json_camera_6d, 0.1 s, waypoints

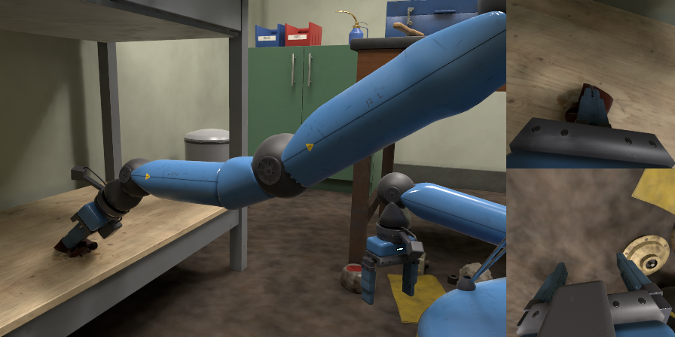R 289 265 918, -1 98 19, 93 -6 35, 94. L -380 151 902, -73 60 34, 29 -18 94, 2. Camera 590, 1 -98 -19
{"right": {"position": [0.289, 0.265, 0.918], "rotation": [-0.357, -0.181, 0.917, 0.934, -0.062, 0.352], "gripper": 0.094}, "left": {"position": [-0.380, 0.151, 0.902], "rotation": [-0.625, -0.779, 0.039, 0.288, -0.184, 0.940], "gripper": 0.002}}

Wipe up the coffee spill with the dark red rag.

{"right": {"position": [0.289, 0.265, 0.919], "rotation": [-0.357, -0.181, 0.916, 0.934, -0.062, 0.352], "gripper": 0.094}, "left": {"position": [-0.366, 0.154, 0.890], "rotation": [-0.713, -0.699, 0.051, 0.249, -0.185, 0.951], "gripper": 0.000}}
